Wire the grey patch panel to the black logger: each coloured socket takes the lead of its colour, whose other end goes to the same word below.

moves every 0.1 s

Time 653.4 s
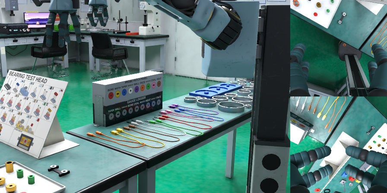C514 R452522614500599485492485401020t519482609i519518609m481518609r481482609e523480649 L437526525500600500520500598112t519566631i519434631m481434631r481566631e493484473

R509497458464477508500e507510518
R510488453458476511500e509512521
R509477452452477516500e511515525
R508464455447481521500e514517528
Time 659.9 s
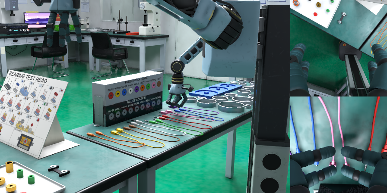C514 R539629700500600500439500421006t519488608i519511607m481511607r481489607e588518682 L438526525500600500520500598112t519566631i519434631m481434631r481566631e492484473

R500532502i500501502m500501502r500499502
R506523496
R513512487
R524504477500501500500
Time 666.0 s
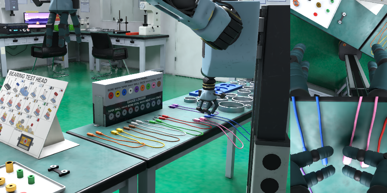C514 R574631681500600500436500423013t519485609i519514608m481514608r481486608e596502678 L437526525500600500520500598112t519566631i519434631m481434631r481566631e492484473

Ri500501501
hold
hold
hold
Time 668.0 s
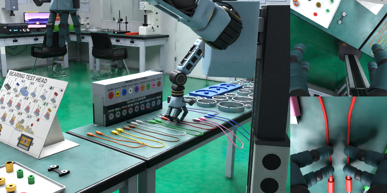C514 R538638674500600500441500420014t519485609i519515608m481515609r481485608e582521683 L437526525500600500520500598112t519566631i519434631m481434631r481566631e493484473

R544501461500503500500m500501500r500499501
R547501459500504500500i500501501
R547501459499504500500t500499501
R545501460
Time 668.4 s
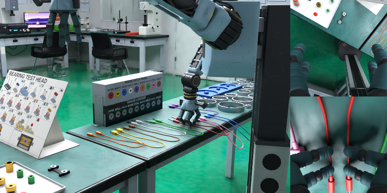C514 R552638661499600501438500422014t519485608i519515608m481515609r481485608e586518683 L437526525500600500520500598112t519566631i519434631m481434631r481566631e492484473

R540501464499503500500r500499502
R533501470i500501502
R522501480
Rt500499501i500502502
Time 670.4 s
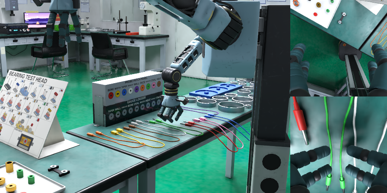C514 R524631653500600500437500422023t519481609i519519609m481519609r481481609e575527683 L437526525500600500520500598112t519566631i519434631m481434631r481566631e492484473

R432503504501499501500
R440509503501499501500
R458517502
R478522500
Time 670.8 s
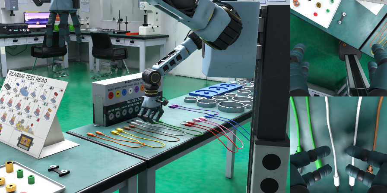C514 R503633655501600500438500421023t519481609i519519609m481519609r481481609e562536680 L437526525500600500520500598112t519566631i519434631m481434631r481566631e493484473

R500518493
R517510485
R530503474
R539501466
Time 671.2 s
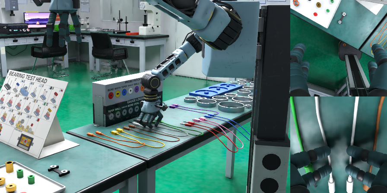C514 R505638651500600500438500421022t519481609i519519609m481519609r481481609e561539679 L438526525500600500520500598112t519566631i519434631m481434631r481566631e493484473

R544501462500501500500
R547501460
R548501459499502500500
R548501459499502500500t500499501
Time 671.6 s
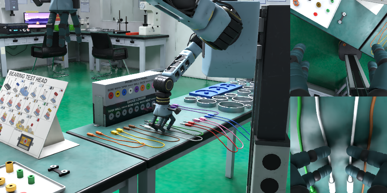C514 R519638638500600501438500422022t519481608i519519609m481519609r481481609e566538680 L437526525500600500520500598112t519566631i519434631m481434631r481566631e493484473

R547501459
R545501461500502500500e504508497
R540501465m500501501
R533501471t500499502
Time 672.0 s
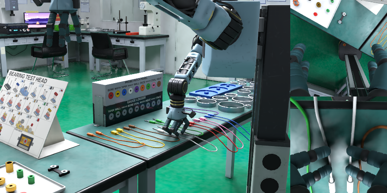C514 R533638626500600501436500423022t519481608i519519609m481519609r481481609e568541679 L438526525500600500520500598112t519566631i519434631m481434631r481566631e492484473

R523501481
hold
hold
Rt500498502
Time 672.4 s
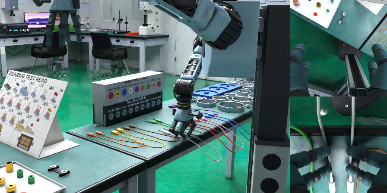C514 R538638621500600501436500423021t519482609i519519609m481520609r481481609e569542678 L437526525500600500520500598112t519566631i519434631m481434631r481566631e492484473

hold
hold
hold
hold
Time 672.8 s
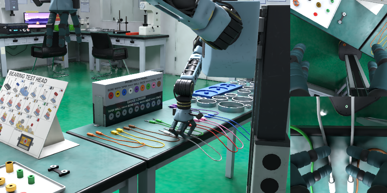C514 R538638621500600500436500423022t519481609i519519609m481520609r481481609e569542678 L437526525500600500520500598112t519566631i519434631m481434631r481566631e492484473

R496489500t500497501m500500499
R488479501
R470476503500501500500t500499500
R453483505500502500500t500506499i500495500m500495500r500505500
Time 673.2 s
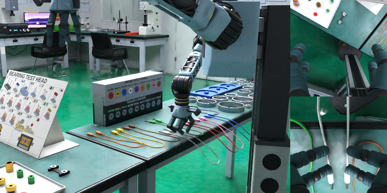C514 R535633622500600500436500423024t519479610i519519609m481519609r481481609e568540679 L438526525500600500520500598112t519566631i519434631m481434631r481566631e492484473

R440491506500503500500t500506499
R435496507500503500500t500506499i500495500r500505500
R434498507500503500500i500498500r500502500
R434499508500503501500t500502498i500497498m500497498r500503498
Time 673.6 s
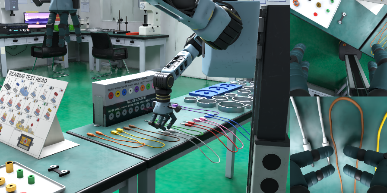C514 R514631624501600500433501426013t519486609i519514609m481515609r481486609e559543677 L437526525500600500520500598112t519566631i519434631m481434631r481566631e492484473

R434499507500503501500t500502500i500498500m500497500r500502500e463508485
R435500507500503501500t500502499i500497498m500497498r500504498
R440504507t500504498i500494496m500494496r500506496
R449510506t500501500i500499500m500499500r500501500
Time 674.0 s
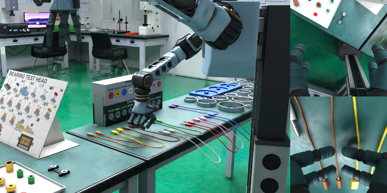C514 R492631627501600500431501428007t519488608i519511607m481511607r481489607e547546671 L437526525500600500520500598112t519566631i519434631m481434631r481566631e493484473

R465517504500501501500t500502499i500496498m500496498r500504498
R483521501t500499502i500502503m500502503r500497503
R501517494
R515510487
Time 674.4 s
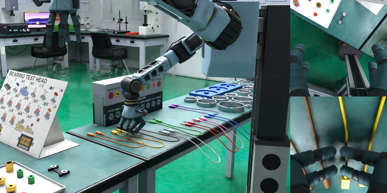C514 R484637627501600500430500428005t519489608i519510608m481510608r481490608e541550666 L437526525500600500520500598112t519566631i519434631m481434631r481566631e493484473

R527503477500499501500i500502501
R535501471
R541501466500498500500m500501501
R543501465500498500500
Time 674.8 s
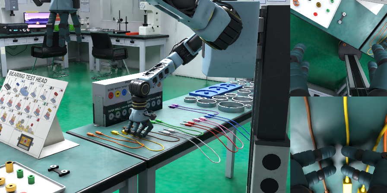C514 R493638619500600500431500428007t519488609i519512608m481511609r481488609e544552667 L437526525500600500520500598112t519566631i519434631m481434631r481566631e493484473

R544500464500497500500i500501501
R544500464500497500500m500501501e504508496
R543500464500497500500
R540500465
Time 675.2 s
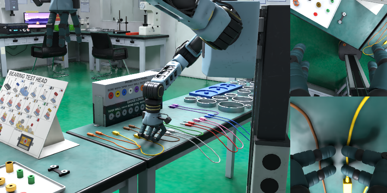C514 R507638607499600500433500425007t519488609i519512609m481512609r481488609e547554666 L437526525500600500520500598112t519566631i519434631m481434631r481566631e493484473

R535501470
R529501476500499499500i500501501m500501500
R519501485
Ri500501502
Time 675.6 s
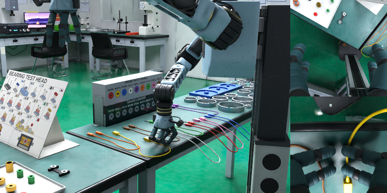C514 R517638598500600500434500425007t519488609i519512609m481512609r481488609e548558664 L437526525500600500520500598112t519566631i519434631m481434631r481566631e493484473

Rm500501501
hold
Rm500501501
Ri500502502
R500493501
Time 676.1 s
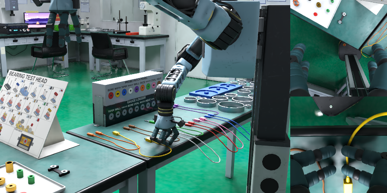C514 R518638598500600500434500425007t519488609i519512609m481512609r481488609e548558663 L437526525500600500520500598112t519566631i519434631m481434631r481566631e493484473

R500480501
R494469509
R485465523i500500499m500499500
R477471538t500493500i500505499m500506500r500493500
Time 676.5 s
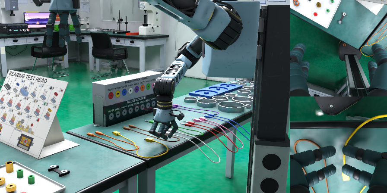C514 R516630600500600500434500425009t519488609i519513610m481513610r481488609e548554666 L437526525500600500520500598112t519566631i519434631m481434631r481566631e493484473

R470482549
R468491554
R466497556r500498500
R466499556
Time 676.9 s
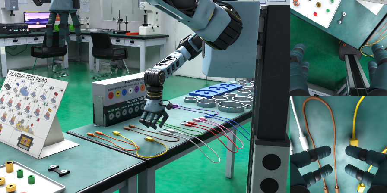C514 R506626617500600500434500424020t519482609i519518610m481518610r481482609e551546673 L437526525500600500520500598112t519566631i519434631m481434631r481566631e493484473

R466499556
R467499555
R469499553
R472499547
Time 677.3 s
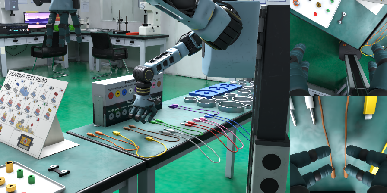C514 R495626635501600500434500425021t519481609i519518610m481519610r481482609e553542676 L437526525500600500520500598112t519566631i519434631m481434631r481566631e493484473

R477499539e495493501
R484499527
R491499515
hold
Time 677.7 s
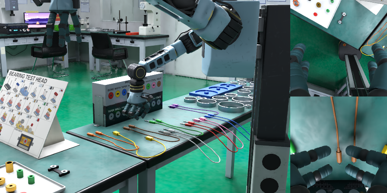C514 R488625646501600500434500425021t519481609i519518610m481519610r481482609e552540676 L437526525500600500520500598112t519566631i519434631m481434631r481566631e493484473

hold
hold
hold
hold
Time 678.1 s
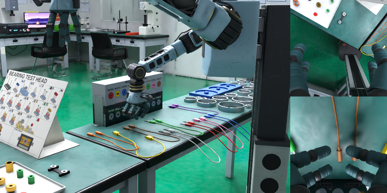C514 R488625646500600500434500425021t519481609i519518610m481519610r481482609e552540676 L437526525500600500520500598112t519566631i519434631m481434631r481566631e493484473

R501513499499498500500
R501525499498496499500
R501533499498495499500
R501532499t500505500i500494499m500494499r500505500
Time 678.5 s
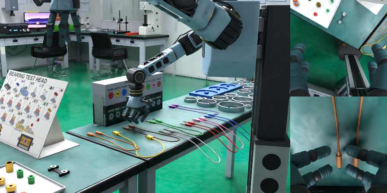C514 R488632646501600499437500422021t519481609i519518610m481519610r481482609e550542674 L437526525500600500520500598112t519566631i519434631m481434631r481566631e493484473

R501525499
R501518500t500505500r500505500
R501509500t500505500i500495500m500495500r500505500
Rt500505500i500495500m500495500r500505500
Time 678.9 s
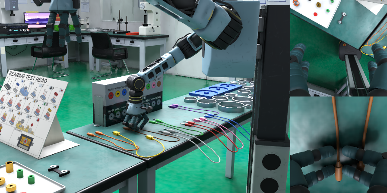C514 R488638646501600498438499421009t519487609i519512609m481513608r481487608e549545673 L438526525500600500520500598112t519566631i519434631m481434631r481566631e493483473

Rt500505500i500495500m500501501r500499501
R501503499500500499500t500505500i500495500
Rt500505500i500495500
Rt500505500i500495500
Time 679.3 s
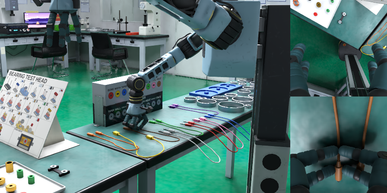C514 R488638646501600498438499421000t519493609i519508609m481513608r481487608e549545672 L438526525500600500520500598112t519566631i519434631m481434631r481566631e492484473

Rt500501500i500499500
Rt500505496i500492494m500493496r500507496
Rt500509492i500486488m500486490r500514490
Rt500512489i500482483m500482485r500518485
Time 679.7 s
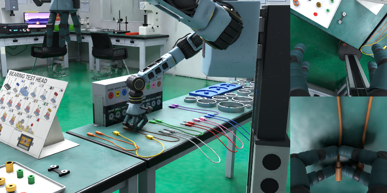C514 R488638646501600498438499421000t519494609i519507609m481511607r481488608e549546672 L438526525500600500520500598112t519566631i519434631m481434631r481566631e492484473

Rm500484487r500517486
hold
hold
R501490500
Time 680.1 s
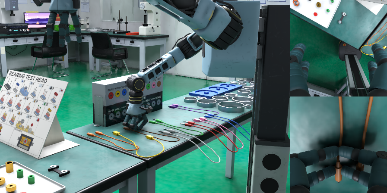C514 R488639646501600498438499421000t519494608i519506608m481510607r481489607e549546672 L438526525500600500520500598112t519566631i519434631m481434631r481566631e493484473

R501476500500502499500
R501456500500511500500
R502442500500522500500
R504434502500530500500
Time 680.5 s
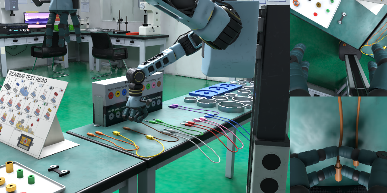C514 R488628646501600498431499428000t519494608i519506608m481510607r481489607e552541675 L437526525500600500520500598112t519566631i519434631m481434631r481566631e493484473

R508433508501534500500
R517443522501532500500
R527458536501528500500
R535475549500522500500
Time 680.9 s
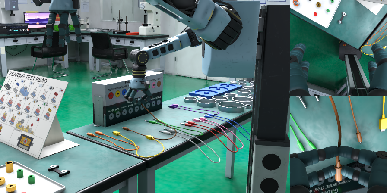C514 R492608652500600499410499457000t519494608i519506608m481510607r481489607e560532681 L437526525500600500520500598112t519566631i519434631m481434631r481566631e493484473

R540488556501516500500
R540495560501508500500
R539499561501500500500
R535500562501491500500
